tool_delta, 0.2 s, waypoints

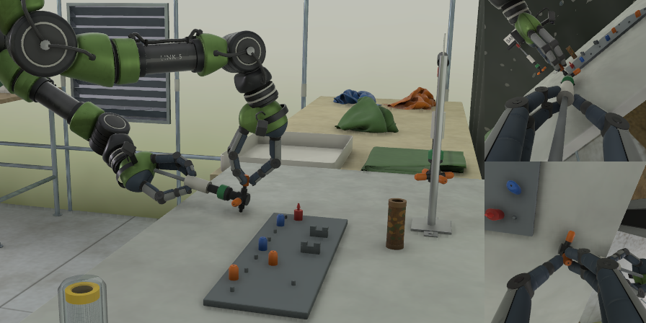R 14 306 1212, -23 97 6, -97 -23 -4, 3, tips 0 -11 145, 12 8 146, -12 11 146. L -107 334 1271, 91 9 -40, -35 69 -64, 10, tips 0 17 145, 12 -14 146, -12 -7 145. Base. Camera 380, 0 22 97, 100 -1 0

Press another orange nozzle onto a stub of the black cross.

R500500506500498517497t500508496i500495498m500493497 L500500500500500500490t500469484i500537475m500515493 B500500500
